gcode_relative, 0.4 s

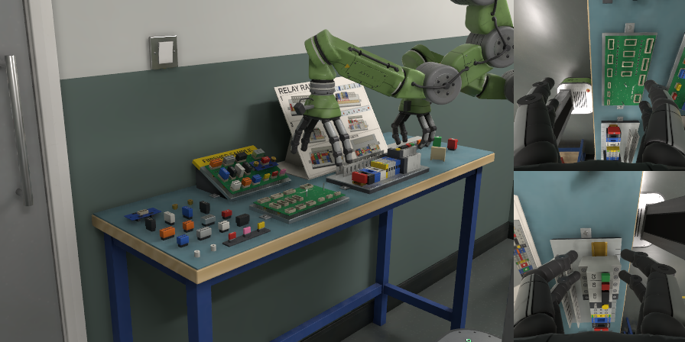R 331 12 94, -1 0 -100, -100 1 1, 62, tips 18 -39 147, 18 39 147, -18 39 147, -18 -39 147. L 279 519 163, 0 0 -100, 100 -4 0, 126, tips 18 74 147, 18 -74 147, -18 -74 147, -18 74 147. Base. Camera -622 1595 545, 69 -66 -29, -69 -72 -1

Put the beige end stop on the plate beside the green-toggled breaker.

T1 G91 G1 X1.3 Y-60.4 Z0.8 A0.1 B-0.5 C7.5 S62.3
